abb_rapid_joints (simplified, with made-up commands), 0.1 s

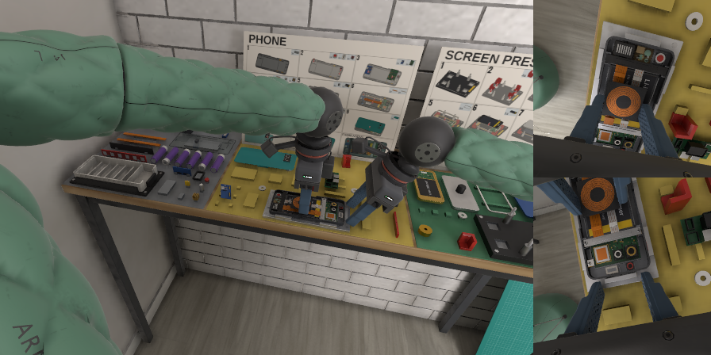R joints 91 9 -83 93 94 -72 -8, 709 284 21, -1 42 -91, 100 3 0, 46. L joints -36 128 31 112 115 -70 -49, 701 389 35, 0 0 -100, 100 3 0, 43. Torso joints 443. Camera 190 362 488, 77 17 -62, 24 -97 3
T_ROB_R: MoveAbsJ [90.7,9.5,-82.6,93.0,94.1,-72.4,-8.4], v10, fine, tool0;
T_ROB_R: g_MoveTo 46.5;
T_ROB_L: MoveAbsJ [-35.8,128.0,31.5,111.7,115.0,-69.8,-49.4], v10, fine, tool0;
T_ROB_L: g_MoveTo 43.2;
Set_torso [443.3];

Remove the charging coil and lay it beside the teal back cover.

T_ROB_R: MoveAbsJ [90.6,9.5,-82.6,93.0,94.1,-72.3,-8.4], v10, fine, tool0;
T_ROB_L: g_MoveTo 39.7;
